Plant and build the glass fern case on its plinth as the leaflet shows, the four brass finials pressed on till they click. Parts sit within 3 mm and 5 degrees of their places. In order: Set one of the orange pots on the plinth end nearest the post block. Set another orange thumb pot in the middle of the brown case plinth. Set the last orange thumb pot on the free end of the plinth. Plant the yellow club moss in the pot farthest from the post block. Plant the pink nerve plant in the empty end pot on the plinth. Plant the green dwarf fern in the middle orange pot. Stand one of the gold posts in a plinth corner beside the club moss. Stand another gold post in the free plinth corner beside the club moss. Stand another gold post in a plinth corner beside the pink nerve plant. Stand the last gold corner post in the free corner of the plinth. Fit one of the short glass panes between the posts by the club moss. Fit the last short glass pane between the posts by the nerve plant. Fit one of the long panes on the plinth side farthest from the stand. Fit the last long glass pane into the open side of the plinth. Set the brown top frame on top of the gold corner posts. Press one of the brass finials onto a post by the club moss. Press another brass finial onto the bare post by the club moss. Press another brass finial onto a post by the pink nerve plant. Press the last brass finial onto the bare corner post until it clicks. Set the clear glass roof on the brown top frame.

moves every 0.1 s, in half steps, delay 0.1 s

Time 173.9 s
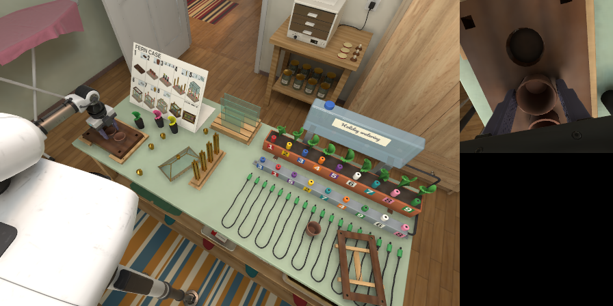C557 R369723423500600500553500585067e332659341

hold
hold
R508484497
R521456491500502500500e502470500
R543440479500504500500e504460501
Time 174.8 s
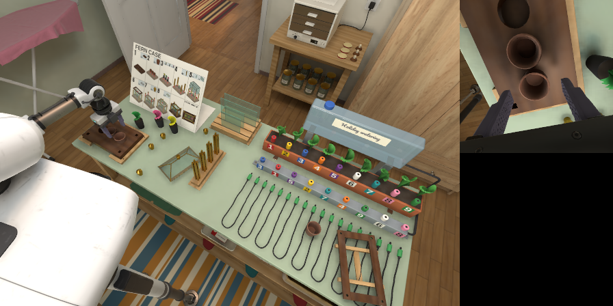C557 R385709415499600500557500582068e333650342

R597470450498510498500e516478526
R596470452500508498500e519474527
R598472452500508498500e524476535
R598472452500510500500e529476542
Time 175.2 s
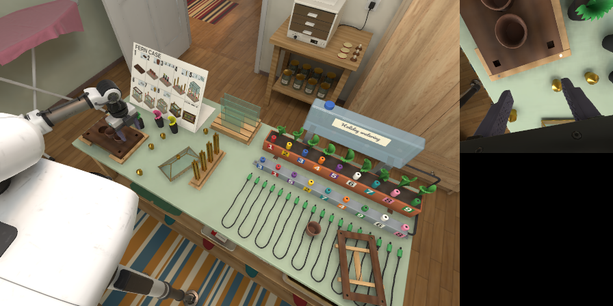C557 R406703405500600500562500579068e337644348

R595472450498510500500e534476547
R595472450498508500500e539474550
R595472450500508498500e549472553
R598472452500510498500e553470554
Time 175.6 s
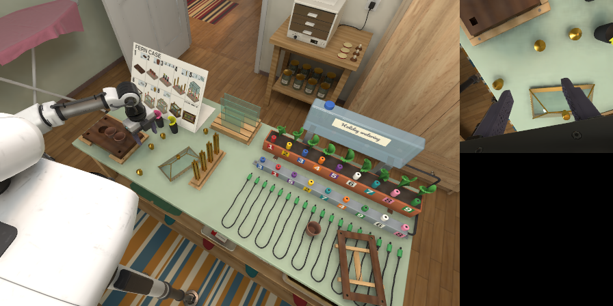C557 R427697394499600500567501574068e346639358

R595470450500510498500e560472555
R595472450498510500500e566468556
R595472450498508500500e576472559
R597472450500508498500e582498566
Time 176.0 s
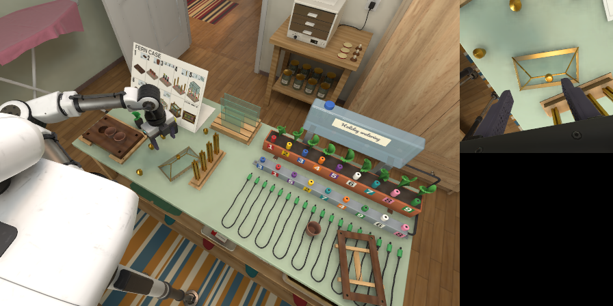C557 R447691384499600500572501569068e360632371

R595472450500510498500e587502563
R595478448500510500500e596492555
R597484448500508500500e606504556
R599492448500508500500e612508551
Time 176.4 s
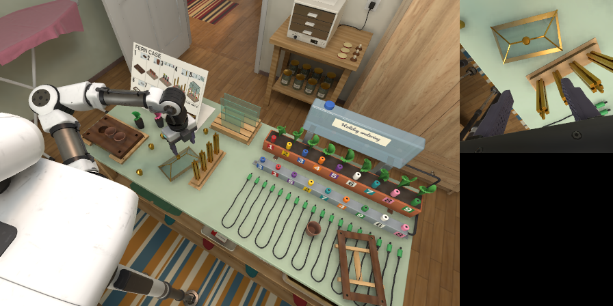C557 R467686373499600500577500564068e381632384

R597504448498510498500e613498536
R597514448500510498500e611490524
R595520448500510498500e614496518
R595526448500510500500e617530524
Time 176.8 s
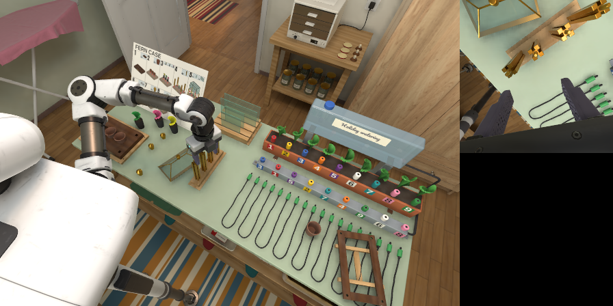C557 R488687362499600500581500559068e406631390

R593530448500508500500e620536515
R595530446500508500500
R595528446500508498500
R595528446500510498500e607512483
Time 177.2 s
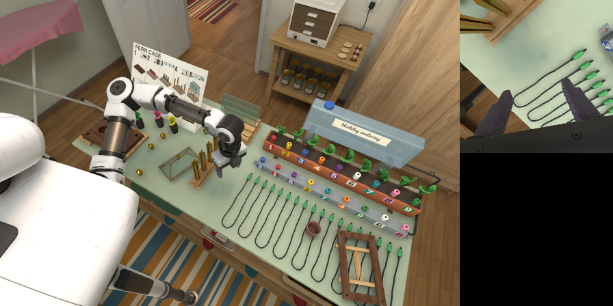C557 R509693350499600500585501553068e431637391

R593528448500510498500e603512475
R593528448500508498500e604514467
R593528446500508498500e597518464
R593528446500510498500e598518456
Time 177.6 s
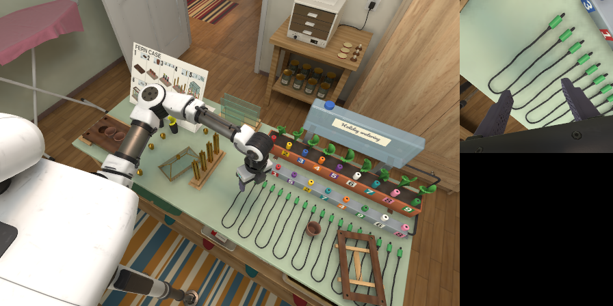C557 R529699339499600500588501548068e454640384

R593528446500510500500e593520450
R593528448500508500500e590524445
R595528448500508498500e585526440
R595528448500510498500e584526432
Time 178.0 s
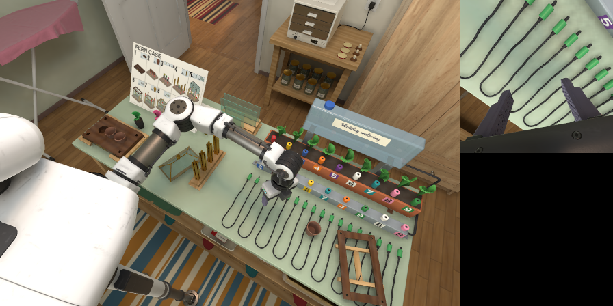C557 R551706326499600500591501541068e474645373

R593530446500510498500e579528426
R593528446500508498500e574524419
R593528448500508498500
R584524454502508498500
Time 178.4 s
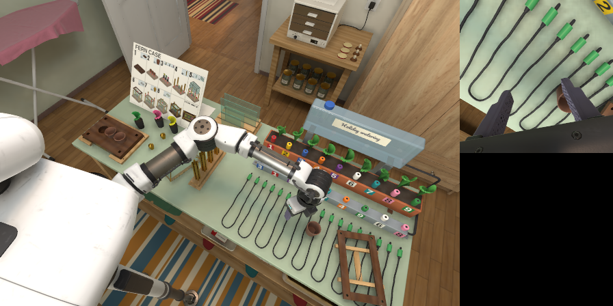C557 R568711316499600500593501536068e490651355

R567522463502506498500
R545514477500504498500
R521506491
hold
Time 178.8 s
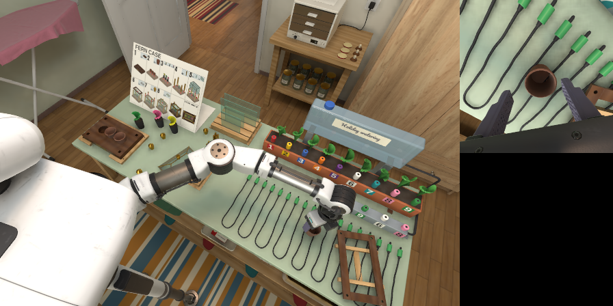C557 R581715308499600500595501532068e497655343

hold
R503510504
R503524504
R503534504
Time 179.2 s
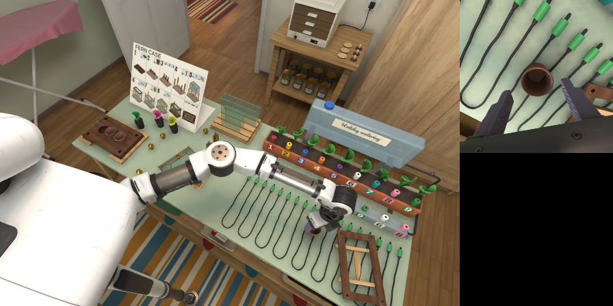C557 R581717309500600500595500532068e497656343

R500536502e502514500
R500532500e504508497
R500526500
R500516500
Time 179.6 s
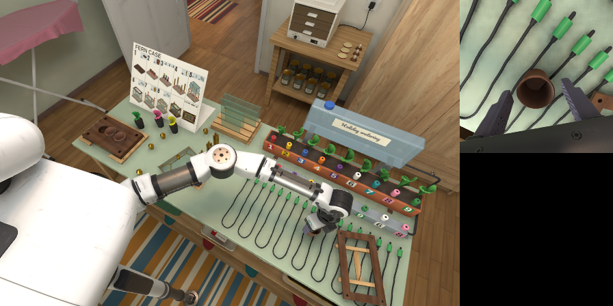C557 R581724309500600500595500532068e498659343

hold
R500500500
hold
R500500500500500500496
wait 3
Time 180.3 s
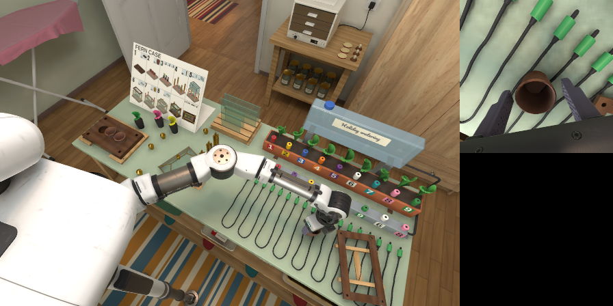C557 R581725309500600500595500532068e498659343

hold
R500500500500500500496
hold
R500500500500500500496
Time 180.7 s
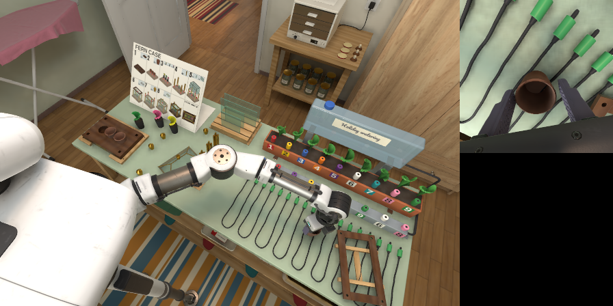C557 R581725309500600500595500532060e498659343

hold
R500500500500500500496
hold
R500500500500500500496
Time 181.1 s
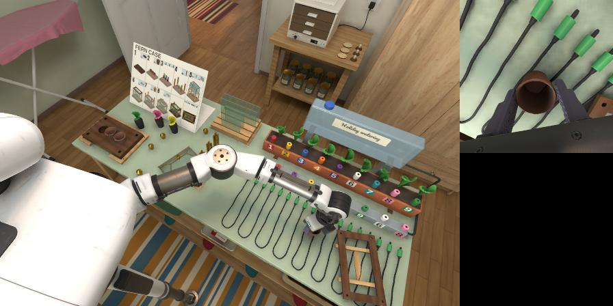C557 R581725309500600500595500532052e498659343

hold
R500500500500500500496
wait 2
R500494500
R498466502
